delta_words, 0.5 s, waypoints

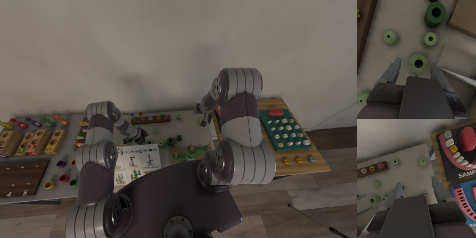R 143 657 480, 1 90 43, 100 -1 -1, 78. L -218 874 393, 36 93 11, 26 1 -96, 78. Base. Head -20 57. Camera 945, 0 84 55, 100 0 0

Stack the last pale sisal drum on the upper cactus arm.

R right 0 L right 6 down 22 near 8 cw 1 B500500500
